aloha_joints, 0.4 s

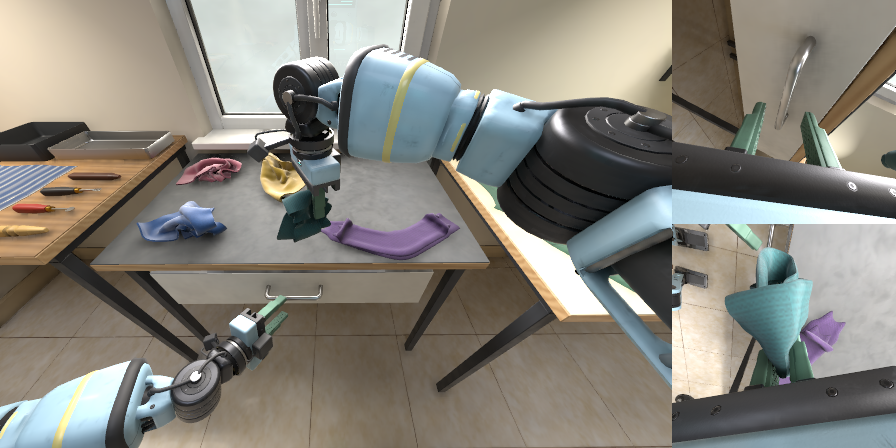R joints 138 -1 -92 60 -79 94 -55, 588 38 327, 0 0 -100, 90 44 0, 11. L joints 71 53 -85 119 -41 -41 13, 499 133 89, 83 -47 -30, 33 -3 95, 41. Torso joints 258. Base. Head 0 43. Camera 241 0 610, 73 0 -68, 0 -100 0
[1.240, 0.925, -1.481, 2.084, -0.717, -0.711, 0.225, 0.37, 2.401, -0.017, -1.597, 1.045, -1.381, 1.645, -0.955, 0.10, 0.258, 0.000, 0.000, 0.000, -0.001, 0.750]

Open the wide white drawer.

[1.244, 0.898, -1.468, 2.053, -0.697, -0.696, 0.244, 0.34, 2.401, -0.019, -1.597, 1.042, -1.380, 1.647, -0.958, 0.05, 0.258, 0.000, 0.000, 0.000, 0.000, 0.751]
